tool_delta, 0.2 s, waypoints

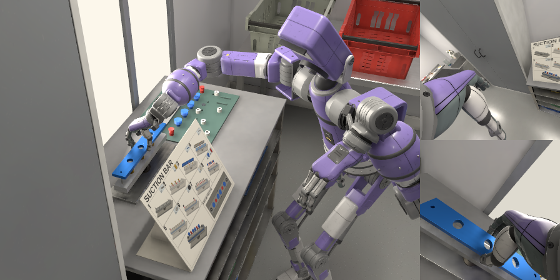R -261 1131 1403, -1 100 0, -94 -1 34, 46, tips 15 15 124, 23 76 125, 6 76 126, -11 43 56. L 263 812 832, 0 100 0, 87 0 49, 96, tips 15 12 123, 21 -106 124, 4 -106 125, -13 -107 122. Base. Camera 2033, 0 62 79, 100 0 0

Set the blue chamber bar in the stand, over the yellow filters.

R500500504500500500485t501530493i499489498m500482495r500500500 L500500500500500500500 B500500500
